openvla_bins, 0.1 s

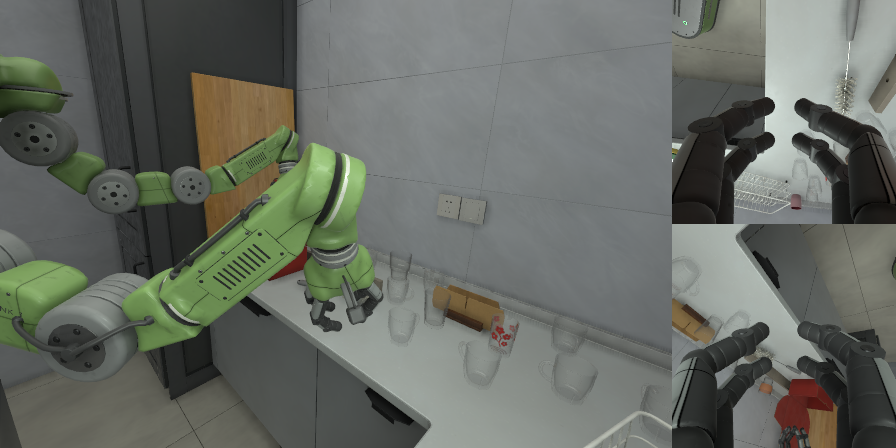R 15 140 492, 11 71 70, -95 28 -14, 24, tips 18 -20 147, 18 20 147, -18 20 147, -18 -20 147. L -129 -12 962, 13 99 4, 65 -11 75, 17, tips 18 16 146, 18 -16 147, -18 -16 147, -18 16 147. Base. Camera 554, 4 -96 -27

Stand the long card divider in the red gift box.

128 128 128 128 128 128 50 128 128 128 128 128 128 128 128 128 128 128 128 128 128 128 128 128 128 35 128 128 128 128 128 128 128 128 128 128 128 128 134 127 128
